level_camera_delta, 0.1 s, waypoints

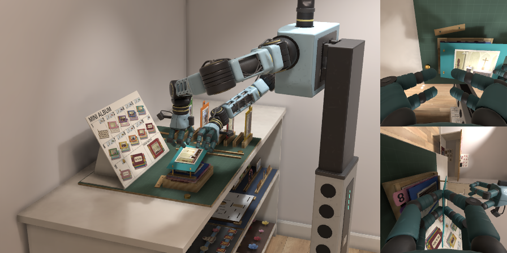R 46 728 1914, -35 30 -89, -11 -96 -27, 0, tips 19 -6 130, 19 5 130, -19 5 130, -19 -6 130. L -35 680 1790, 0 100 0, 36 0 93, 21, tips 19 19 109, 19 -18 108, -19 -18 109, -19 19 109. Base. Camera 1669, 0 32 95, 100 0 0

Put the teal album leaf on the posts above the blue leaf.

R500504500500500500501t500522488i500467474m500464470r500538466 L500500500499500499499t500500500i500500500m500500500r500500500 B500500500
